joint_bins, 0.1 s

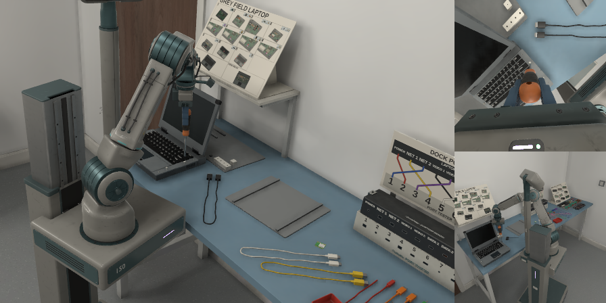R joints -71 28 45 98 -24 63 -95, -62 487 214, 3 2 -100, 63 -78 0, 31. Torso joints 490. Base. Camera 963 -824 1013, -47 74 -48, 82 57 8

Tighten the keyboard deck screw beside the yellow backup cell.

128 129 128 129 127 126 129 50 128 128 128 128
